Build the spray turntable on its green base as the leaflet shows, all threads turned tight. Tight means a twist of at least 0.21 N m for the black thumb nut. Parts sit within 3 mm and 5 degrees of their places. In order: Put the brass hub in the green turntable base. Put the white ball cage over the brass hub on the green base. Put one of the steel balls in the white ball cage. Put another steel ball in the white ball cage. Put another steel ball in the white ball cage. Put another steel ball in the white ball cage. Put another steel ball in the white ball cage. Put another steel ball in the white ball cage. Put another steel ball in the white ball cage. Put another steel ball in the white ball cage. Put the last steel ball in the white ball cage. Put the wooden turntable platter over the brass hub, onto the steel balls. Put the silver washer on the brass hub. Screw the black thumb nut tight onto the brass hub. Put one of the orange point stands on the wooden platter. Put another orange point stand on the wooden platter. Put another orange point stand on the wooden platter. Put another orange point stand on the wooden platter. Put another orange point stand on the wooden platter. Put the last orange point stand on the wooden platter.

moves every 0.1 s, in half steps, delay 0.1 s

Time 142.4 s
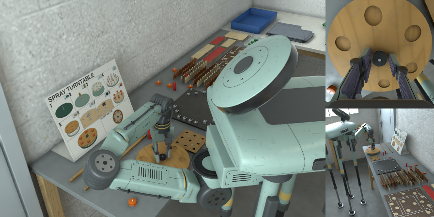C534 R497729509500600500585500553037e455673430

R498500500500382500500e502500500
R498500500500380500500e498506500
R500500500500384500500e498504500
R500500500500384500500e502498500
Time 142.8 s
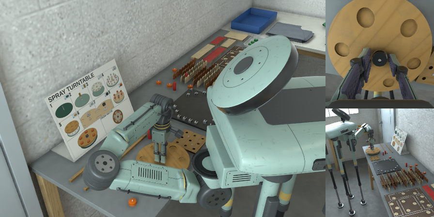C534 R497729509500600500513500599037e455673430

R498500500500384500500
R498500500500406500500e509484495
R500500500500430500463e500502502
R500500500500464500500
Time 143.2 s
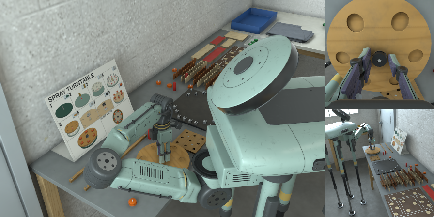C534 R497729509500600500443500582033e456671429

R498500500500488500500
hold
R500500500
hold
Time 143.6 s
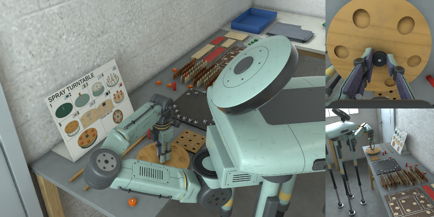C534 R497729509500600500441500581027e456671428

R500500500500504500500
R500500500500524500500
R500500500500548500500
R500500500500578500500
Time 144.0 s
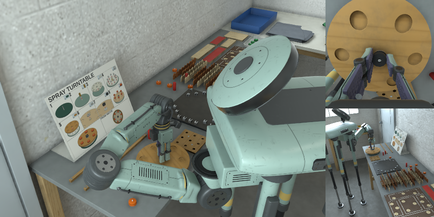C534 R497729509500600500457500590027e454674429

R500500500500600500500
R502500500500610500500
R502500500500612500500e490526511
R502500500500610500500e495512505
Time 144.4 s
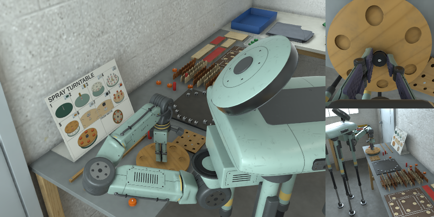C534 R497729509500600500543500590027e451684433

R502500500500610500500e498504502
R502500498500612500500e498504502
R502500498500612500500e498502498
R502500498500612498500e501498496
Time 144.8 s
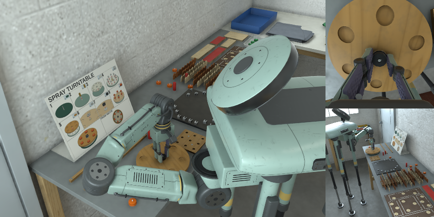C534 R497729509500600500592500538027e450685434

R500500498500612498500e500502498
R500500498500612500500e501498496
R500500498500606500500e498506500
R500500498500588500500e501496496
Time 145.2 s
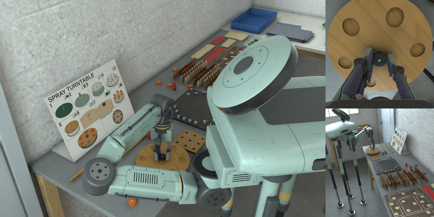C534 R497729509500600500591500459028e450685434

R500500500500566500500e502492498
R502500500500538500500
hold
hold
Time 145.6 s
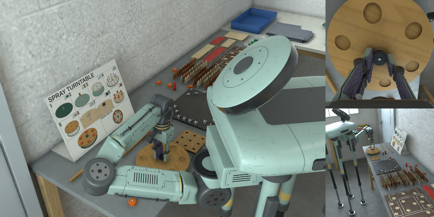C534 R497729509499600500575500434027e451684433

R504500501500550498500e500498498
R504500501500590498500e496510499
R504500501500568498500
R504500499500528500500
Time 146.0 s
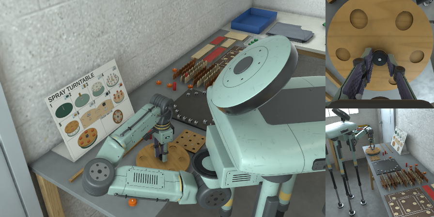C534 R497729509500600500540500408028e450686434

hold
hold
R500500498500500498512
hold
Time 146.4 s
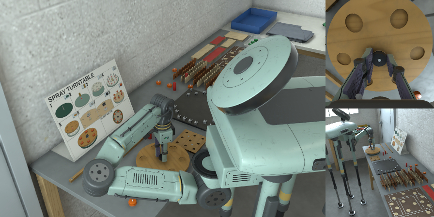C534 R497729509500600500539500408029e450686434

hold
hold
hold
hold
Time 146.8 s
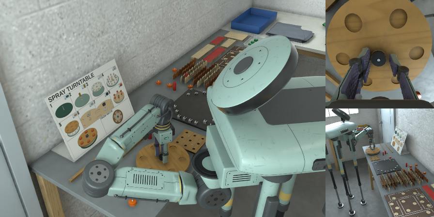C534 R497729509500600500539500408040e450686433

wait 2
R497476496500496500500e507480495
R492456485500492500500e516454472
R482462465500482500500e525450437
R471480448500470500500e528472415
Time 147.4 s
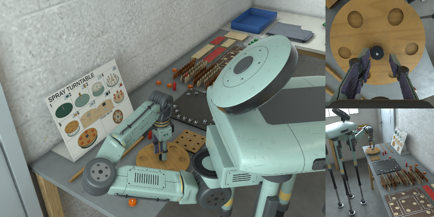C534 R495723503500600500548500412040e453679427

R464494439500464500500e526498411
R464500437500464500500e528510415
R466500437498464500500e529512417
R466500437498464500500e535510420
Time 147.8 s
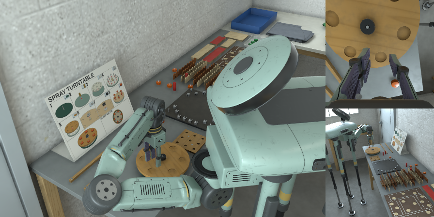C534 R488722491500600501568500427040e459680407

R466502437498464500500e545500417
R466502437500466500500e562484415
R466500439500466500500e563486422
R466500437498466502500e558498431
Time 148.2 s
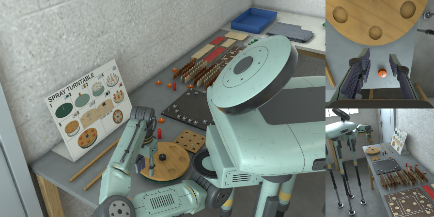C534 R479722476500600501587500450040e471679389

R466504437498464500500
R466510439500466500500
R467526443500468502500
R472540452498472502500
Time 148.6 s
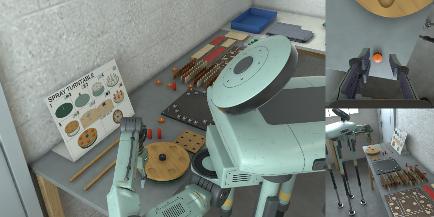C534 R473725464500600501596500471040e483684376

R484546470498482500500
R494544487500492500500e514518486
R499528496
hold
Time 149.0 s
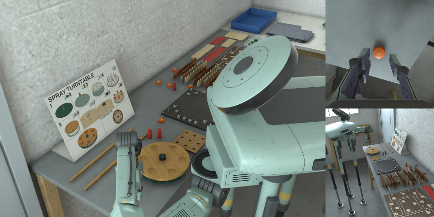C534 R471734460500600500598500479040e487688372

hold
hold
R498512502
R497524504
R497526504
